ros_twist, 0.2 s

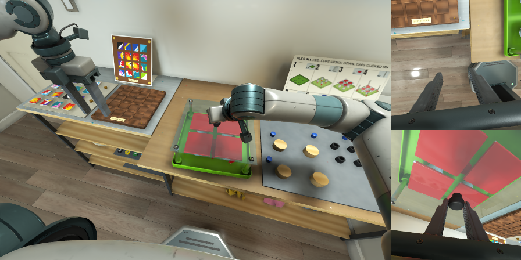R 562 1 149, 53 22 -82, -39 92 0, 33. L 431 390 257, 0 0 -100, 0 -100 0, 60. Base. Camera 131 15 587, 63 11 -77, 17 -99 0

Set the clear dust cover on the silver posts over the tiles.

right_twist: {linear: {x: -0.001, y: 0.000, z: -0.039}, angular: {x: 0.00, y: 0.00, z: 0.00}}
right_gripper: {position: 0.020}
left_twist: {linear: {x: 0.000, y: 0.000, z: 0.000}, angular: {x: 0.00, y: 0.00, z: 0.00}}
left_gripper: {position: 0.060}
cmd_vel: {linear: {x: 0.000, y: 0.000}, angular: {z: 0.00}}
